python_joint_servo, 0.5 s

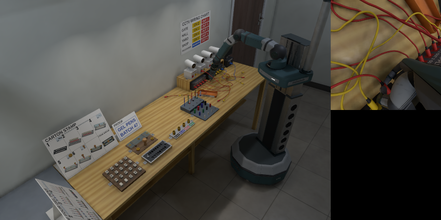R joints 69 75 75 12 -107, 245 -592 24, -39 -60 -70, 70 31 -65, 2, tips 19 33 107, 19 54 110, 6 45 63. Torso joints 778. Base. Camera 1374 1298 1243, -25 -77 -59, -93 35 -6
arm.servo_j([1.209, 1.304, 1.303, 0.216, -1.876])
arm.gripper.move(0.002)
arm.move_thumb(0.019, 0.033, 0.107)
arm.move_index(0.019, 0.054, 0.110)
arm.move_middle(0.006, 0.045, 0.063)
torso.move(0.778)
base.move(0.000, 0.000, 0.000)

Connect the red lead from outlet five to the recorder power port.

arm.servo_j([1.205, 1.295, 1.308, 0.218, -1.872])
arm.gripper.move(0.000)
arm.move_thumb(0.019, 0.039, 0.103)
arm.move_index(0.021, 0.041, 0.101)
